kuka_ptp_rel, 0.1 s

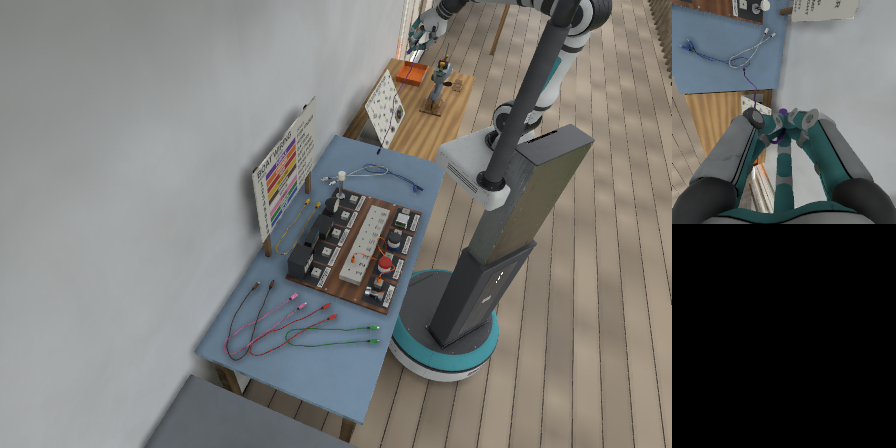R joints -4 -15 120 20 50 1, 510 102 1483, 40 30 -87, 91 -17 37, 1, tips 0 -8 144, 8 -3 144, 5 7 145, -5 8 145, -9 -3 145. Torso joints 954. Base. Camera -632 1115 2196, 55 -35 -76, -49 -87 4

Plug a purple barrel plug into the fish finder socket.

GRIP(17.5)
SET_base({forward -0.3, left -0.1, turn_left 0.00})
